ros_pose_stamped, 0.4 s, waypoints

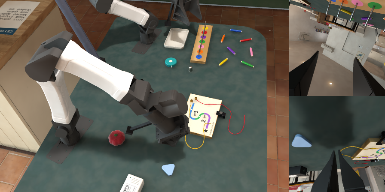R 408 -196 821, 45 22 -86, -44 90 0, 8. L 275 337 913, 91 -36 -20, 34 93 -15, 75. Camera 617 -631 1598, -37 56 -74, 88 46 -10
right_pose: {position: {x: 0.4082, y: -0.1960, z: 0.8208}, orientation: {x: -0.220, y: 0.939, z: 0.059, w: 0.256}}
right_gripper: {position: 0.0080}
left_pose: {position: {x: 0.2747, y: 0.3372, z: 0.9132}, orientation: {x: 0.087, y: 0.769, z: -0.164, w: 0.612}}
left_gripper: {position: 0.0750}

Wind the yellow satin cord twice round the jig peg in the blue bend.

right_pose: {position: {x: 0.4383, y: -0.1346, z: 0.8547}, orientation: {x: -0.227, y: 0.935, z: 0.060, w: 0.265}}
right_gripper: {position: 0.0202}
left_pose: {position: {x: 0.2746, y: 0.3373, z: 0.9132}, orientation: {x: 0.087, y: 0.769, z: -0.164, w: 0.612}}
